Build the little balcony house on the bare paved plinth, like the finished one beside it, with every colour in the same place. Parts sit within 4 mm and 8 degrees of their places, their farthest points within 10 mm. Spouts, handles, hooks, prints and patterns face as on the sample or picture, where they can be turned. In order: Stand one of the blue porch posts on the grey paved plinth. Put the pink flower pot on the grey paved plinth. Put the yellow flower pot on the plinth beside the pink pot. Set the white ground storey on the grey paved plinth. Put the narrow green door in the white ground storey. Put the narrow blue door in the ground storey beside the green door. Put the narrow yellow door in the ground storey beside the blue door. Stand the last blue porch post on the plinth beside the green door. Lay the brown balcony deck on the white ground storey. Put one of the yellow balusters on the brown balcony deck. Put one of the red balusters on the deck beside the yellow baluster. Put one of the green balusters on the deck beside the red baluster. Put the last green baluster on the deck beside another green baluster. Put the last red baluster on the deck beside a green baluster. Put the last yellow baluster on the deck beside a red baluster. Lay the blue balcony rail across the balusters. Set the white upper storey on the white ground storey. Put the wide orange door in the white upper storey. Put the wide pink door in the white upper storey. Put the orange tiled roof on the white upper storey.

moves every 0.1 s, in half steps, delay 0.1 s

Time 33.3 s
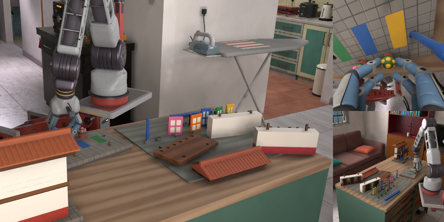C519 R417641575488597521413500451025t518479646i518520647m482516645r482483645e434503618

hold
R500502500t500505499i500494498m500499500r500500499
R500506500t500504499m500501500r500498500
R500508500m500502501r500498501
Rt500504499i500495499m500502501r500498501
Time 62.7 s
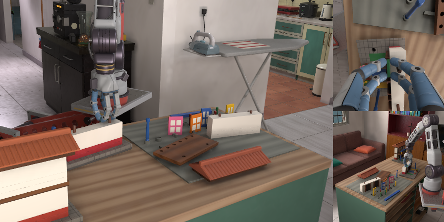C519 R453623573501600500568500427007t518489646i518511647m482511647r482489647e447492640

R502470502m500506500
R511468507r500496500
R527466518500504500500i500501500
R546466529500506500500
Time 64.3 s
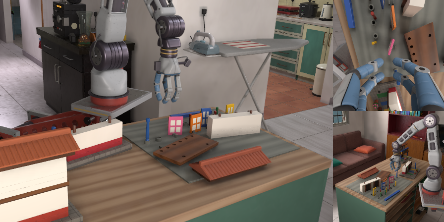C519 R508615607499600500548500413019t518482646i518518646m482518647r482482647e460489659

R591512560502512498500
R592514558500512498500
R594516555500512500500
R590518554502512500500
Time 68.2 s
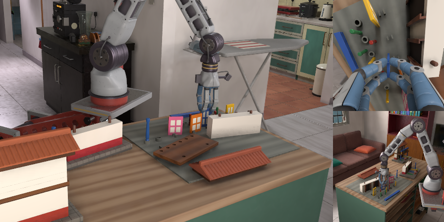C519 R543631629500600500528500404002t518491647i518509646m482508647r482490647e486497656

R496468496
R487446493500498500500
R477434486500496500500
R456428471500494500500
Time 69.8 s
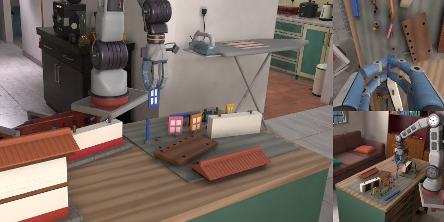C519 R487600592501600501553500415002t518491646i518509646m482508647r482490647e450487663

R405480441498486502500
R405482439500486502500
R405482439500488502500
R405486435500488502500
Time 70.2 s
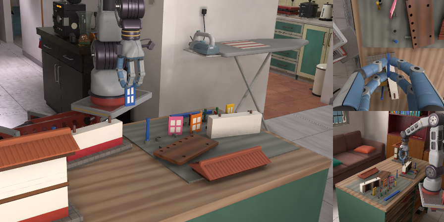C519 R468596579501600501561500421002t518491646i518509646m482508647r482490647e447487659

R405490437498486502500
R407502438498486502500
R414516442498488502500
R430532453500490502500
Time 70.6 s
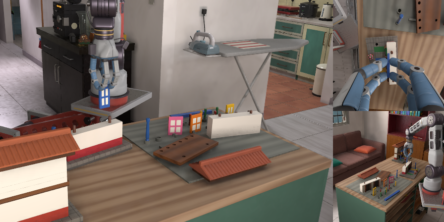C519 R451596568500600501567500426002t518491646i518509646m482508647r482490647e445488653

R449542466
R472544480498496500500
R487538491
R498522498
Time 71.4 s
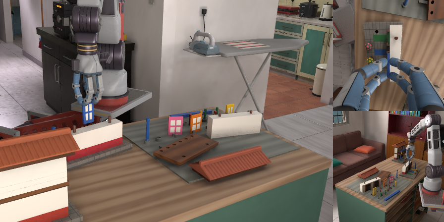C519 R441606562499600500571501429002t518491646i518509646m482508647r482490647e443492641

R502508498
R502512498
R502512500
R500512500
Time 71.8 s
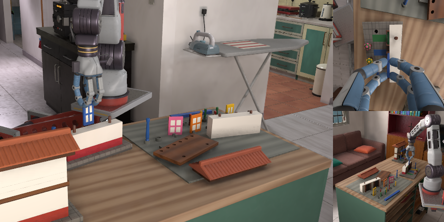C519 R441608561499600501571501429002t518491646i518509646m482508647r482490647e443492640

R500512500
R500508500
hold
hold
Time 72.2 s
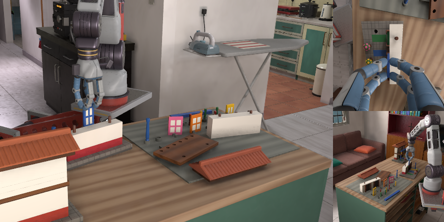C519 R441610561499600501571501429002t518491646i518509646m482508647r482490647e443492639

R500508500
R500516500
R500524500
R498528500
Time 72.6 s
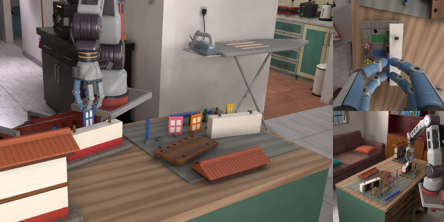C519 R441612561499600500571501429002t518491646i518509646m482508647r482490647e443493638

R498532500
R500532500
R500530500
R500530498
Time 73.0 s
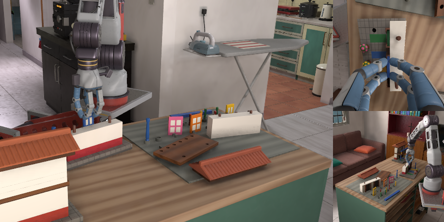C519 R441619561499600501571501429002t518491646i518509646m482508647r482490647e443495634

R500526498
R500520500
R500512500
hold
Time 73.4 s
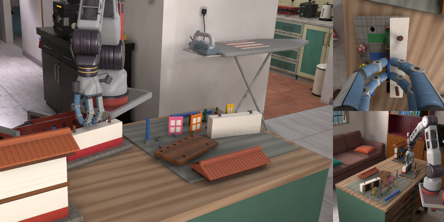C519 R441623561499600501571501429002t518491646i518509646m482508647r482490647e443496631

R500500500
hold
Rt500507497i500491496m500489495r500511495
Rt500502499i500497499m500496499r500504499
R500498500t500499500i500501500m500501500r500499500
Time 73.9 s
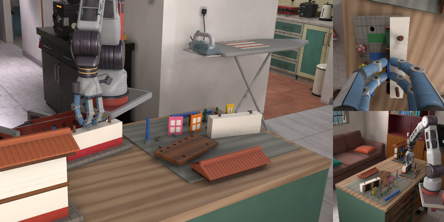C519 R441623561499600500571501429002t518491647i518509646m482508647r482490647e443496631

hold
R500498500t500499500r500499500
Rt500499500i500501500m500501500
R500498500t500497500i500503500m500503500r500497500
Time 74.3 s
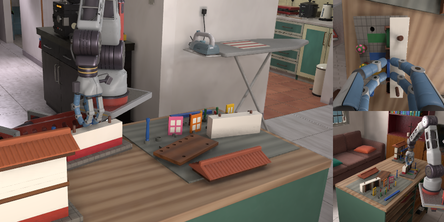C519 R441623561499600500571501429006t518489647i518511647m482510647r482488647e443496631

R500488500t500494499i500506499m500508499r500493499
R500478502t500494500i500506500
R504470504r500496500
R513464509
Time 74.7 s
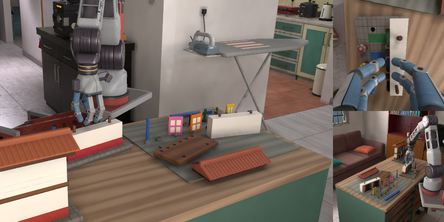C519 R441620562499600500571501429017t518483646i518516646m482516646r482483646e443494634

R534460522500502500500
R557462538
R580472550500504500500
R591484560500506498500
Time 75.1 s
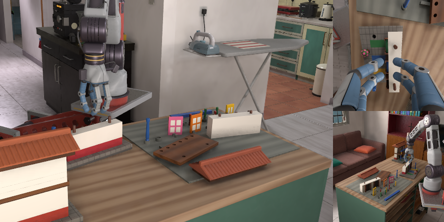C519 R450612567499600500570501429019t518483647i518517647m482518646r482482647e446491644

R597494563
R597500565500504500500
R599506565502504500500
R599506563502504498500
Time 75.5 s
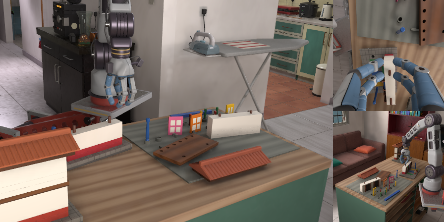C519 R470611580499600500567501426019t518483647i518518647m482518646r482482647e451489653

R599508561500506498500
R599506563500506498500
R599508563
R599508563502504498500
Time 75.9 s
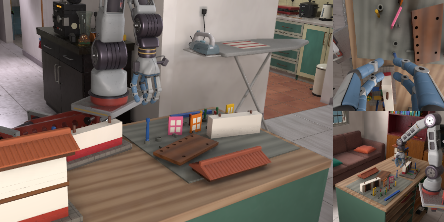C519 R490612593499600500565500424019t518483647i518518647m482518646r482482647e455488657

R599508565
R597508565500506498500
R599508563
R599508561502504498500
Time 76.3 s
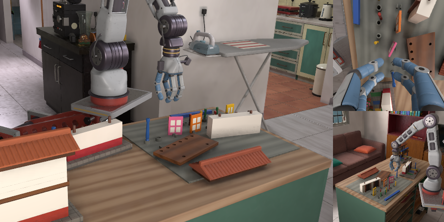C519 R508614605499600500563500422019t518483647i518518647m482518646r482482647e459489658

R599508563502504498500
R599506563502506498500
R601506563
R601508561500504500500
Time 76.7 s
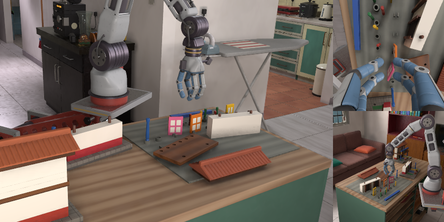C519 R531615620500600500559500420019t518483647i518518647m482518646r482482647e471491659

R599510563500506500500
R597510563
R597512563502504498500
R597516561502504498500
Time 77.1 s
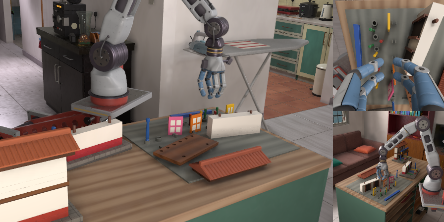C519 R552617633499600500557500418019t518483647i518518647m482518646r482482647e485496661

R584522554502504498500
R567526543500504498500
R542526527
R523524512
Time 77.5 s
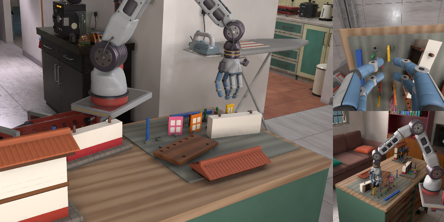C519 R567621643500600500555500416019t518483647i518518647m482518646r482482647e494500662

R508514503
hold
hold
hold
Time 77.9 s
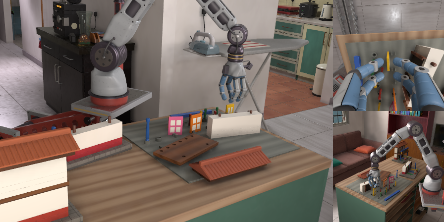C519 R570625645500600500554500416019t518483647i518518647m482518646r482482647e498502663

hold
hold
R500506500
R498512500500498502500
R498520500
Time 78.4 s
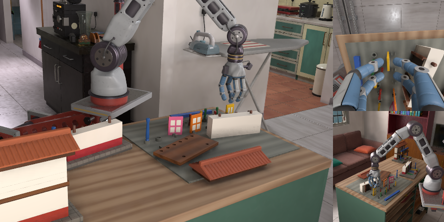C519 R569626645500600500555500416019t518483647i518518647m482518646r482482647e498502662

R500524500
R500526500
R500524500
R500514500
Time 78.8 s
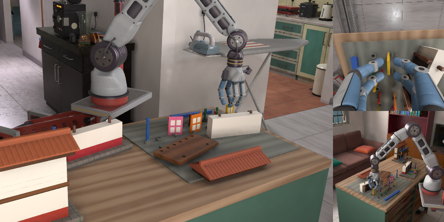C519 R569631645499600500555500417019t518483647i518518647m482518646r482482647e501504662

hold
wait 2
Rt500502500i500498500m500499500r500502500
Rt500505500i500495500m500495500r500505500
Rt500505500i500495500r500505500
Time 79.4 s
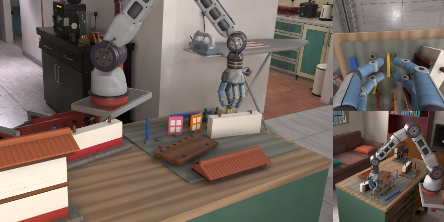C519 R569631645499600500555500417017t518484647i518517647m482517646r482483647e501504662

Rt500505500i500495500m500495500r500506500
Rt500505500i500495500m500495500r500506500
Rt500505500i500495500m500495500r500506500
Rt500505500i500494500m500495500r500506500
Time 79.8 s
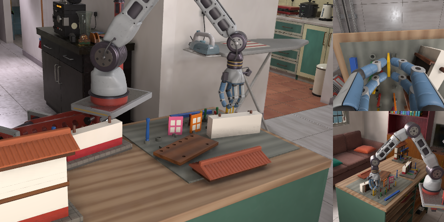C519 R569631645499600500555500417005t518490647i518511647m482511647r482489647e501504662

Rt500502499i500498499m500499499r500502499
R500502500t500505497i500492496m500494497r500507496
Rt500508496i500487494m500489495r500511494
Rt500510495i500485493m500486494r500513494
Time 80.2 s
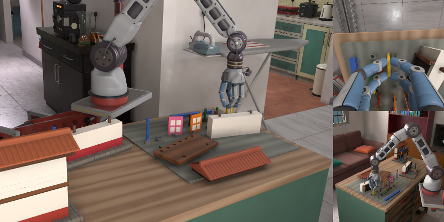C519 R569632645499600500555500417003t518491647i518510647m482510646r482491646e501504662

hold
hold
R500486498
R496468496t500509496
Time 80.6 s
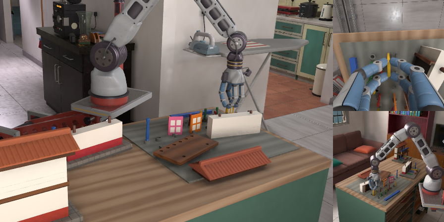C519 R569631645499600500555500417002t518492646i518509647m482510646r482492646e501504662

R487446491
R475436484
R456430469500498500500
R437432456
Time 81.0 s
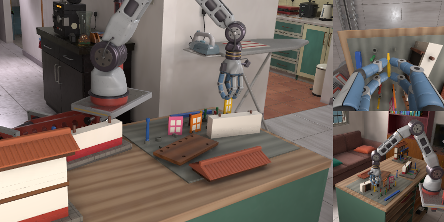C519 R564618641500600500556500417002t518492646i518509647m482510646r482492646e491498662

R422444447500498500500
R414458444500496500500
R409472440
R409478438500496502500
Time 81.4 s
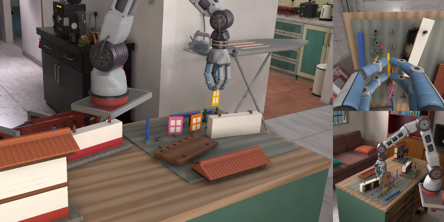C519 R547609630500600500558500418002t518492646i518509647m482510646r482492646e475492661

R409484436
R407484438500496500500
R407486438
R407486438498496500500
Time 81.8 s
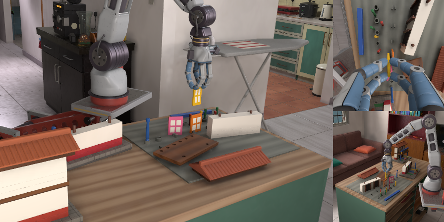C519 R530606618501600501559500420002t518492646i518509647m482510646r482492646e466489661

R407488436
R407486436498496502500
R409486436
R407486438500496502500
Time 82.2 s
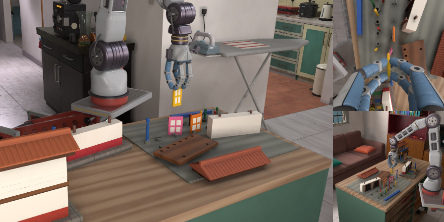C519 R509602603501600500561500421002t518492646i518509647m482510646r482492646e455487663

R407486438
R407486436498498502500
R407486436498496502500
R407486436
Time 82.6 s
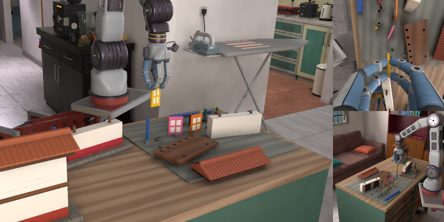C519 R491600592501600500563500422002t518492646i518509647m482510646r482492646e451487662

R409486436498496500500
R409486436
R407486436500496502500
R407486436
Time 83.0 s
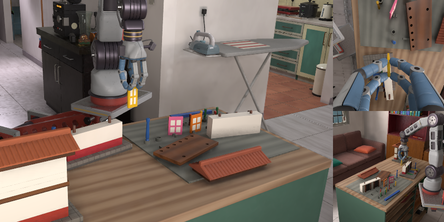C519 R470597577501600500565499424002t518492646i518509647m482510646r482492646e448488658

R407488436500496502500
R407488438
R407492436498498500500
R407496436498496500500
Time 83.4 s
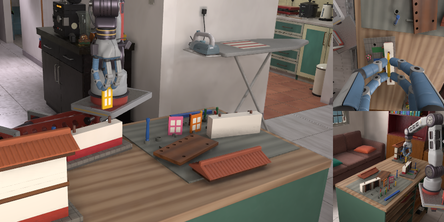C519 R450594564501600500567499426002t518492646i518509647m482510646r482492646e445489649

R409508436
R414518442
R428534453500498502500
R447544466
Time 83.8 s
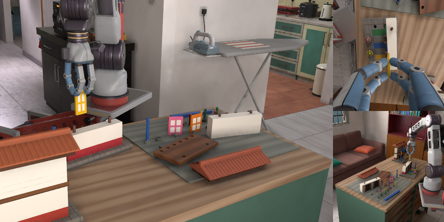C519 R433598552501600500568499427002t518492646i518509647m482510646r482492646e440493637

R470546480
R487538491
R498522498
R500508500
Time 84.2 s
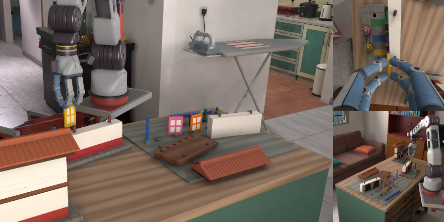C519 R429606550501600500569500427002t518492646i518509647m482510646r482492646e438496632

hold
hold
R500504500
R502508498
R502512498
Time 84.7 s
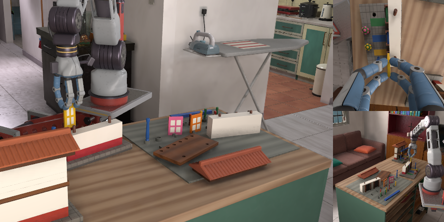C519 R429606550501600500568500427002t518492646i518509647m482510646r482492646e438496631

R500514498
R500514500
R500512500
R500508500
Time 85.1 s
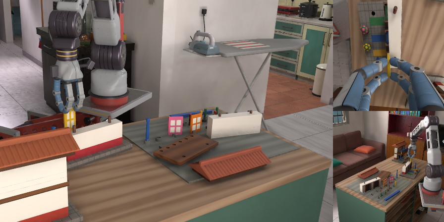C519 R429609549501600500568500427002t518492646i518509647m482510646r482492646e438496630

hold
R500500500
hold
R500500500
R500508500
R500516500
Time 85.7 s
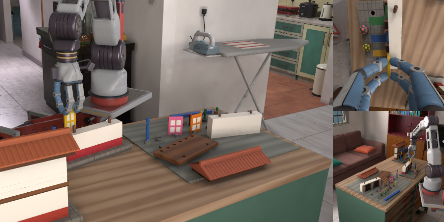C519 R429610549501600500568500427002t518492646i518509647m482510646r482492646e438497629

R500524500
R500528500
R500532500
R500532500
